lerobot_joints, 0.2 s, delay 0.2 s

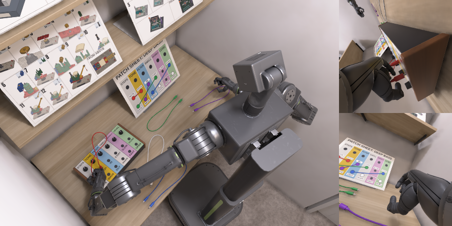R joints -31 41 -5 116 9 -1 44, 408 -238 927, 52 43 -74, 82 -1 58, 13, tips 14 22 90, 14 57 92, 5 36 62, -9 34 55, -18 32 50. L joints 19 79 -97 62 63 70 -55, 338 583 885, 89 30 -34, -32 95 0, 12, tips 14 -22 91, 14 -56 92, 6 -37 62, -8 -34 55, -18 -33 50. Torso joints 842. Base. Camera -176 562 2187, 39 -32 -86, -56 -83 6
{"right_j1.pos": -31.3, "right_j2.pos": 40.8, "right_j3.pos": -4.9, "right_j4.pos": 116.0, "right_j5.pos": 9.0, "right_j6.pos": -0.9, "right_j7.pos": 44.0, "right_grip.pos": 16, "right_thumb_x.pos": 13.7, "right_thumb_y.pos": 21.6, "right_thumb_z.pos": 90.0, "right_index_x.pos": 14.4, "right_index_y.pos": 57.2, "right_index_z.pos": 91.9, "right_middle_x.pos": 5.3, "right_middle_y.pos": 36.4, "right_middle_z.pos": 62.5, "right_ring_x.pos": -8.8, "right_ring_y.pos": 34.0, "right_ring_z.pos": 55.3, "right_little_x.pos": -18.0, "right_little_y.pos": 32.3, "right_little_z.pos": 49.6, "left_j1.pos": 19.0, "left_j2.pos": 79.4, "left_j3.pos": -96.9, "left_j4.pos": 61.8, "left_j5.pos": 62.6, "left_j6.pos": 70.2, "left_j7.pos": -55.5, "left_grip.pos": 15, "left_thumb_x.pos": 14.0, "left_thumb_y.pos": -22.3, "left_thumb_z.pos": 90.6, "left_index_x.pos": 14.4, "left_index_y.pos": -56.5, "left_index_z.pos": 91.7, "left_middle_x.pos": 5.7, "left_middle_y.pos": -36.9, "left_middle_z.pos": 62.1, "left_ring_x.pos": -8.4, "left_ring_y.pos": -33.6, "left_ring_z.pos": 55.4, "left_little_x.pos": -17.7, "left_little_y.pos": -33.3, "left_little_z.pos": 50.0, "t1.pos": 841.6, "forward.pos": 0.0, "left.pos": 0.0, "turn_left.pos": 0.0}

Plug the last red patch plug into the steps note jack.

{"right_j1.pos": -31.3, "right_j2.pos": 40.8, "right_j3.pos": -4.9, "right_j4.pos": 116.0, "right_j5.pos": 9.0, "right_j6.pos": -0.9, "right_j7.pos": 44.0, "right_grip.pos": 16, "right_thumb_x.pos": 13.7, "right_thumb_y.pos": 21.6, "right_thumb_z.pos": 90.0, "right_index_x.pos": 14.6, "right_index_y.pos": 56.9, "right_index_z.pos": 91.5, "right_middle_x.pos": 5.4, "right_middle_y.pos": 36.4, "right_middle_z.pos": 62.1, "right_ring_x.pos": -8.8, "right_ring_y.pos": 34.1, "right_ring_z.pos": 55.3, "right_little_x.pos": -17.7, "right_little_y.pos": 32.3, "right_little_z.pos": 49.7, "left_j1.pos": 19.0, "left_j2.pos": 79.4, "left_j3.pos": -96.9, "left_j4.pos": 61.9, "left_j5.pos": 62.6, "left_j6.pos": 70.2, "left_j7.pos": -55.5, "left_grip.pos": 5, "left_thumb_x.pos": 15.0, "left_thumb_y.pos": -27.3, "left_thumb_z.pos": 90.6, "left_index_x.pos": 15.4, "left_index_y.pos": -51.5, "left_index_z.pos": 91.7, "left_middle_x.pos": 5.7, "left_middle_y.pos": -37.1, "left_middle_z.pos": 61.5, "left_ring_x.pos": -8.4, "left_ring_y.pos": -33.6, "left_ring_z.pos": 55.3, "left_little_x.pos": -17.9, "left_little_y.pos": -33.4, "left_little_z.pos": 49.8, "t1.pos": 841.6, "forward.pos": 0.1, "left.pos": 0.0, "turn_left.pos": 0.0}
